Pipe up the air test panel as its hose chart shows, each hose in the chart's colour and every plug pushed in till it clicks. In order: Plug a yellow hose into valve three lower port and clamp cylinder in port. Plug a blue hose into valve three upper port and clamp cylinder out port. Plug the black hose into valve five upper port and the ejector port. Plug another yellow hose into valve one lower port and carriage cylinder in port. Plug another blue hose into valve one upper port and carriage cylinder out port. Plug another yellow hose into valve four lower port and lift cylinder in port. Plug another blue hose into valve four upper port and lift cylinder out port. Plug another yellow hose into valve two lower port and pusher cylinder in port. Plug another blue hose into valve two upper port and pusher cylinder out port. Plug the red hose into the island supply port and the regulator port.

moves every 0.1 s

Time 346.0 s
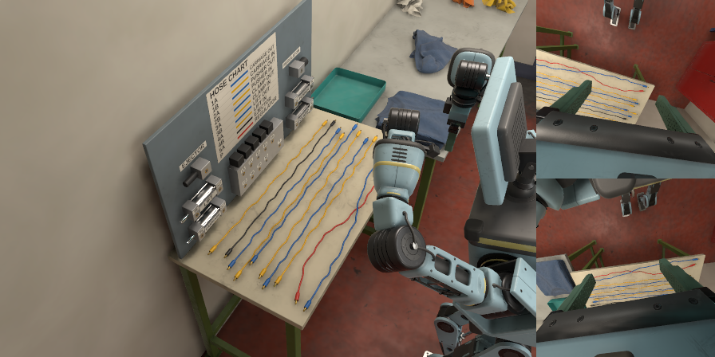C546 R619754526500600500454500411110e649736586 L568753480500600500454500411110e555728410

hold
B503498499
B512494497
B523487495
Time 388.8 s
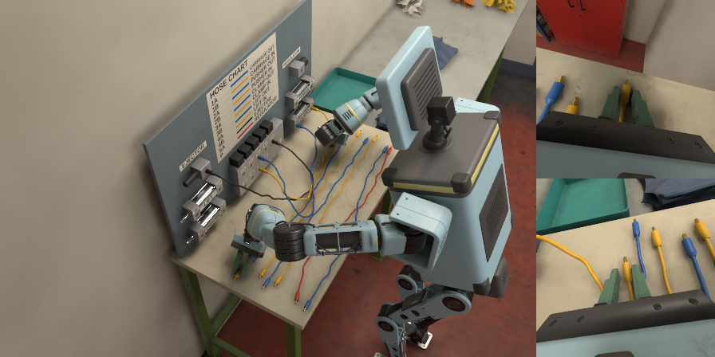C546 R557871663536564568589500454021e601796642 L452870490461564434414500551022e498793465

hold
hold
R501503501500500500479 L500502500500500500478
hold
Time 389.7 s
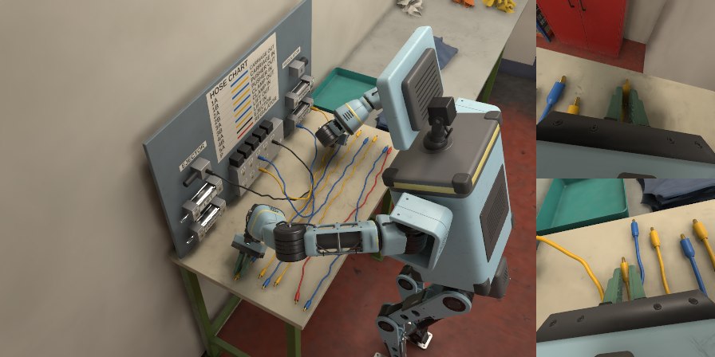C546 R557871663536563568589500454012e601796642 L452870490461564434414500551012e498794465

R499480494e503484504 L501484507500501500500e499487500
R500466486500497501500e505476505 L503476511500503500500
R500460478499494501500e507474505 L506476512500506499500
R490457476499490503500 L502481511500510500500
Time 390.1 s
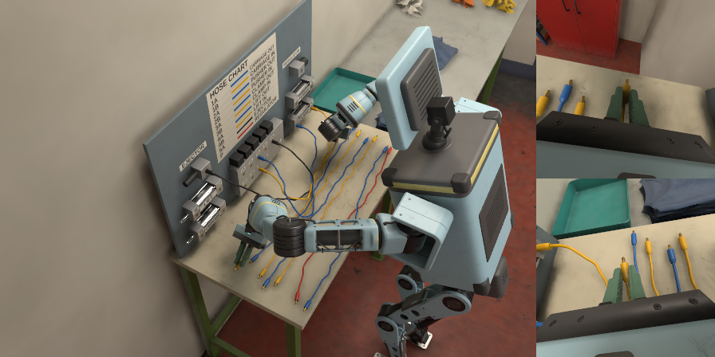C546 R557856656530565570592501460012e604787644 L453860494457564437418500557012e498787465

R478460476499486504500 L497490508500514500500
R472462476499484504500 L495495506500516500500
R471462475499484504500 L494496505500517500500
R471466473499484504500 L495496505500516500500
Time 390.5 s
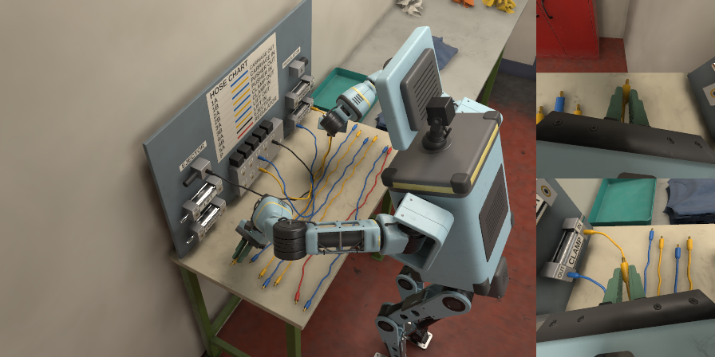C546 R545839645508567574598507483012e603778643 L451858497442564449433500575012e498784460

R470471470498483505500e492479491 L495496505500516499500
R468479466498483505500 L494497505500517499500e502502480
R467486463499483505500 L495497505501517500500e503504477
R466493460499483505500 L495498504501516500500e503504479
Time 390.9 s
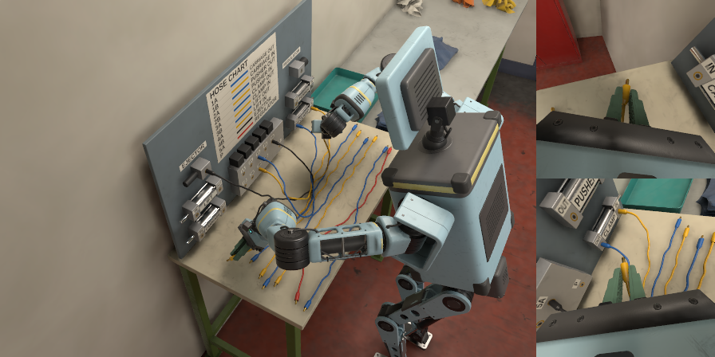C546 R531831629484569571599514508012e597771638 L448856499432564465454500589012e499784452

R465498458499483505500 L495497505500516500500e504505478
R466501458498483505500 L495498505500516500500
R465500457498483505500 L494497505501516501500
R466502456498483505500 L495499504500517500500
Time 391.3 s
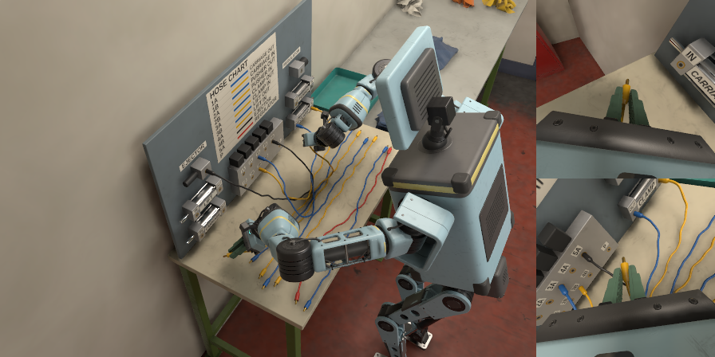C546 R516831610462568563592521533012e589771630 L446855501425564482477500597012e501785444

R466501456499483505500 L495498505500517500500
R466500456499483505500 L495497505500516500500
R466501456498483505500e484503480 L495498505500516500500e506505480
R466502456498483505500 L494498505500516500500e507506481
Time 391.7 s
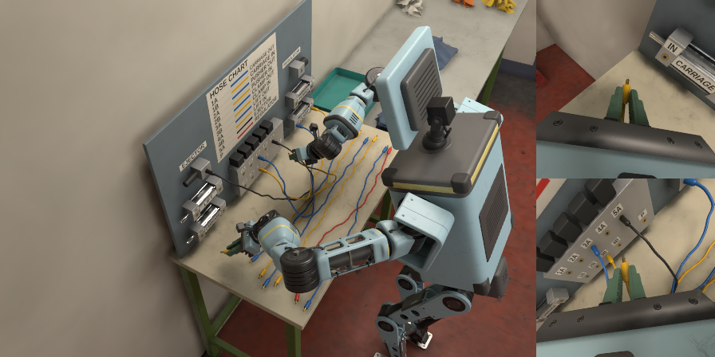C546 R501831591443566549579528554012e581773621 L444854503423564501502500600012e504785436

R465503457499483505500 L494498506500516500500
R462508463498483505500 L493497507501516500500
R459516471498484505500 L493499507501516500500
R457522481499486504500 L491498508500517500500
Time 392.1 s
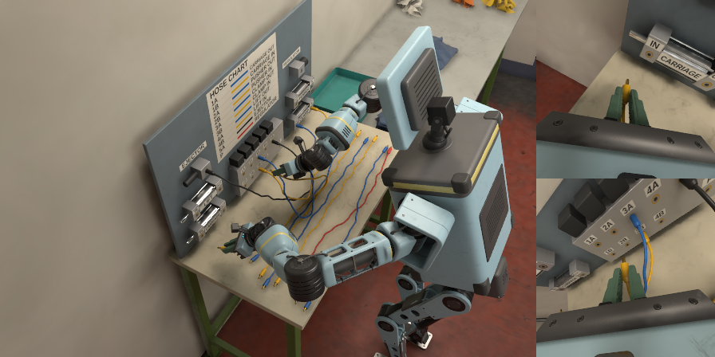C546 R484836575429563532562534571012e575779612 L440853506426564520526500597012e506785430

R457528490499488504500 L490498509500517500500
R460533497498490504500 L485499511500516500500
R466534501499492503500 L481499515500514500500
R477531504 L480499516500512500500e495500511
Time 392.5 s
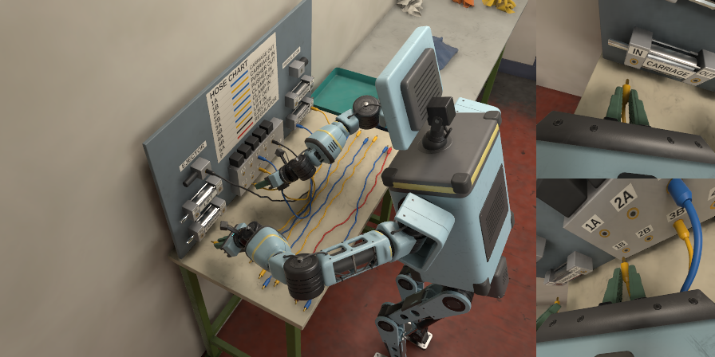C546 R468850573423560521550537579012e571791604 L433852512432564536547500588012e506784430

R487525506500499501500 L483499513500509500500e495502511
R495515505 L490500507
R499505503500500500500
hold
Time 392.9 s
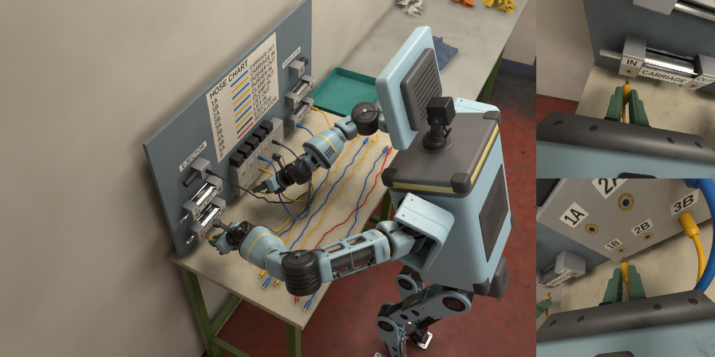C546 R465855575422560520549537579012e570796602 L430852514435564540552500585012e505785434

hold
L500500500500501500500
hold
L500500500500500500500
hold
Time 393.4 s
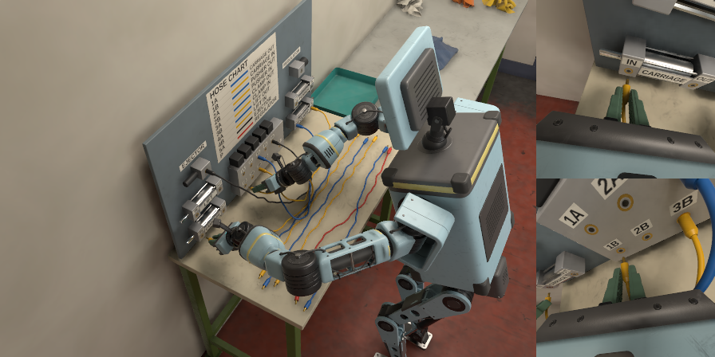C546 R465855575423560521549537579012e570796602 L430852514435564541553500585012e505785433

R498500500 L498500501
R494499502 L493500504
R491499504 L490500506
R490499506 L489500506
